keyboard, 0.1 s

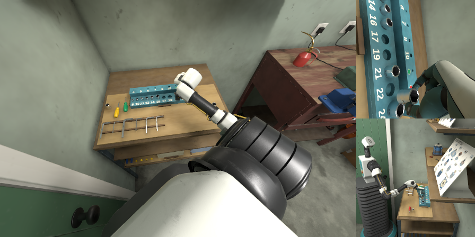R 37 546 601, 33 86 39, -75 -1 66, 15, tips 15 26 124, 16 66 125, 7 45 62, -10 42 56, -22 41 51. Base. Head -43 55. Camera 658, 0 82 57, 100 0 0

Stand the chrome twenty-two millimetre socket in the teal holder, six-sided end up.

> a3 f7 w1 q1 x15
